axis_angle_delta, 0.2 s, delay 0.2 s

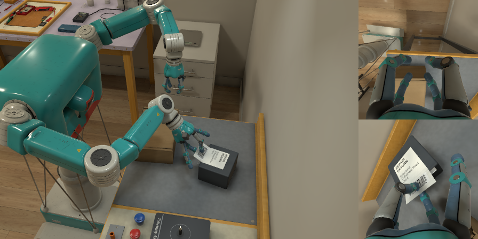R 610 -93 890, 68 -14 -72, -70 16 -70, 0, tips 0 -7 122, 80 0 120, 0 4 121, -82 0 119. L 450 196 928, 0 0 -100, 63 78 0, 40, tips 0 27 123, 27 0 123, 0 -27 123, -27 0 123. Base. Camera 696 -844 1735, -15 72 -68, 98 21 0

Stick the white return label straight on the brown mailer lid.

right position: 0.0 0.0 0.3; thumb: 0.0 0.8 -0.5; index: -0.4 0.0 0.1; middle: 0.0 -0.9 -0.5; ring: 0.6 0.0 0.3
left position: 0.0 0.0 0.0; gripper: 4.0; thumb: 0.0 -0.1 0.0; index: 0.0 0.0 0.0; middle: 0.0 0.0 0.0; ring: 0.0 0.0 0.0
base: 0.0 0.0 0.0
